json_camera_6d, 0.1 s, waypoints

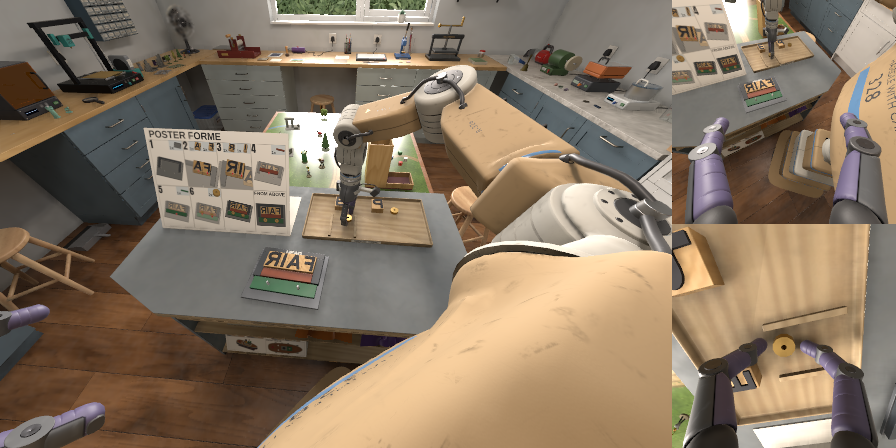R 41 -24 741, 0 68 73, -35 69 -64, 38, tips 0 -28 146, 0 27 147. L -227 106 174, 48 -1 88, 84 27 -46, 126, tips 0 75 146, 0 -74 147. Base. Head -42 47. Camera 546, 0 -68 -73
{"right": {"position": [0.041, -0.024, 0.741], "rotation": [0.936, 0.258, -0.240, -0.352, 0.686, -0.637], "gripper": 0.038, "thumb": [0.000, -0.028, 0.146], "index": [0.000, 0.027, 0.147]}, "left": {"position": [-0.227, 0.106, 0.174], "rotation": [0.231, -0.963, -0.139, 0.844, 0.269, -0.463], "gripper": 0.126, "thumb": [0.000, 0.075, 0.146], "index": [0.000, -0.074, 0.147]}, "base": [0.000, 0.000, 0.000], "head": [-0.733, 0.816]}

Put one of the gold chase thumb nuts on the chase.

{"right": {"position": [0.040, -0.024, 0.741], "rotation": [0.939, 0.253, -0.233, -0.343, 0.684, -0.643], "gripper": 0.039, "thumb": [0.000, -0.028, 0.146], "index": [0.000, 0.028, 0.147]}, "left": {"position": [-0.228, 0.106, 0.174], "rotation": [0.231, -0.963, -0.140, 0.844, 0.270, -0.463], "gripper": 0.126, "thumb": [0.000, 0.075, 0.146], "index": [0.000, -0.074, 0.147]}, "base": [0.000, 0.000, 0.000], "head": [-0.729, 0.817]}
